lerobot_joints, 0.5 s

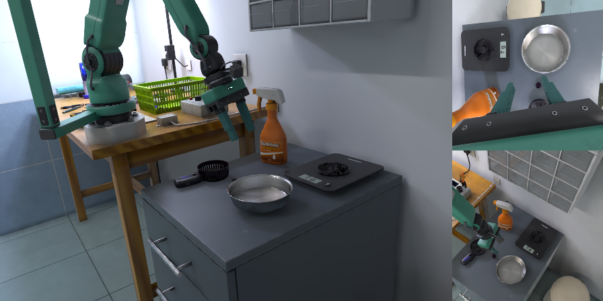R joints 15 21 132 5 -163, 396 -105 152, 36 -10 -93, -51 -85 -11, 55. Camera 535 -924 383, -21 93 -32, 98 19 -8
{"j1.pos": 14.8, "j2.pos": 21.0, "j3.pos": 132.3, "j4.pos": 4.6, "j5.pos": -162.5, "grip.pos": 50}

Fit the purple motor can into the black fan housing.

{"j1.pos": 14.6, "j2.pos": 37.8, "j3.pos": 122.2, "j4.pos": 17.5, "j5.pos": -158.3, "grip.pos": 40}
